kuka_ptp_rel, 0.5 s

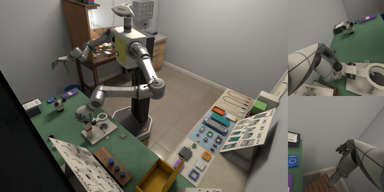R joints 29 54 -49 130 0 -91 91, 603 -278 204, 35 -3 -94, 85 -42 32, 104, tips 9 -10 133, 25 112 135, 6 113 135, -11 113 131. L joints 23 80 -29 112 85 -50 -8, 579 425 186, -1 0 -100, -77 64 1, 36, tips 14 -24 134, 26 -77 135, 6 -76 135, -11 -43 72. Torso joints 791. Base. Camera 674 1176 956, -46 -64 -62, -84 54 7

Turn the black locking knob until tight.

R: PTP_REL {A1 0.01, A2 -0.04, A3 -0.02, A4 -0.20, A5 0.02, A6 0.15, A7 -0.01}
L: PTP_REL {A1 -3.35, A2 -10.06, A3 0.69, A4 9.29, A5 -44.27, A6 -25.52, A7 68.04}
L: GRIP(35.6)
L: SET_middle({middle_x 0.0, middle_y 2.1, middle_z 0.0})
